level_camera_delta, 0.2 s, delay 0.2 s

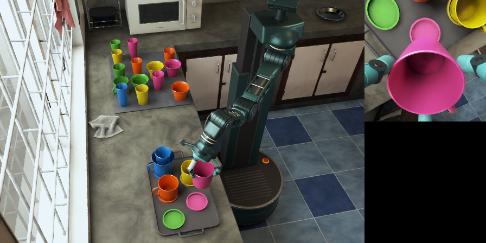R 98 1124 898, 0 100 0, 79 0 62, 82, tips 0 -49 152, 43 25 152, -43 25 152. Base. Camera 1375, 1 69 72, 100 -1 0

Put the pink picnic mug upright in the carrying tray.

R485569506500502500485t500509499i489493498m511489498
